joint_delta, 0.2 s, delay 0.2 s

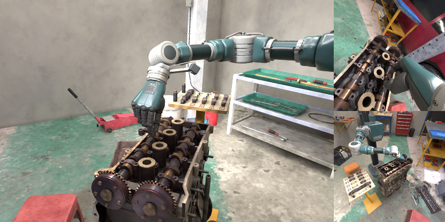R joints 86 32 -88 84 109 -60 -40, 567 16 802, 0 0 -100, 7 100 0, 4, tips 16 32 124, 16 59 125, 7 44 64, -10 41 57, -22 41 51. Torso joints 522. Base. Camera 340 568 1102, 30 -88 -37, -95 -32 1

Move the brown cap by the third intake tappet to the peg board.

R549701459659424560688496t502516495i503484495m500501498r499502499l500501500 T499 B500500500
